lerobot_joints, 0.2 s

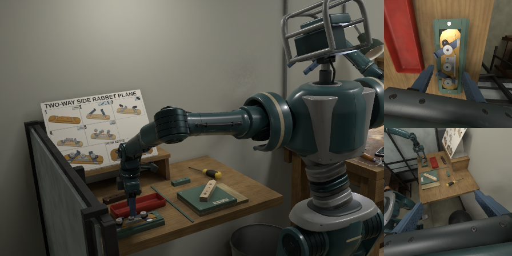R joints 88 60 -48 86 -52 92 -50, 466 -248 455, 14 80 -58, 99 -6 14, 110. L joints 43 105 -71 98 -84 56 -106, 294 590 80, 9 3 -100, -98 17 -8, 60. Torso joints 483. Base. Camera -957 913 714, 88 -40 -27, -42 -90 -5
{"right_j1.pos": 87.5, "right_j2.pos": 60.2, "right_j3.pos": -47.7, "right_j4.pos": 86.1, "right_j5.pos": -51.9, "right_j6.pos": 91.5, "right_j7.pos": -50.0, "right_grip.pos": 100, "left_j1.pos": 42.7, "left_j2.pos": 104.8, "left_j3.pos": -70.9, "left_j4.pos": 98.2, "left_j5.pos": -83.6, "left_j6.pos": 56.5, "left_j7.pos": -105.6, "left_grip.pos": 55, "t1.pos": 482.8, "forward.pos": 0.0, "left.pos": 0.0, "turn_left.pos": 0.0}

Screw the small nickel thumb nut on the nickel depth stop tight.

{"right_j1.pos": 87.5, "right_j2.pos": 60.2, "right_j3.pos": -47.7, "right_j4.pos": 86.1, "right_j5.pos": -51.9, "right_j6.pos": 91.5, "right_j7.pos": -50.0, "right_grip.pos": 100, "left_j1.pos": 43.4, "left_j2.pos": 109.1, "left_j3.pos": -74.3, "left_j4.pos": 103.1, "left_j5.pos": -84.8, "left_j6.pos": 48.4, "left_j7.pos": -84.6, "left_grip.pos": 56, "t1.pos": 483.2, "forward.pos": -0.2, "left.pos": 0.0, "turn_left.pos": 0.0}
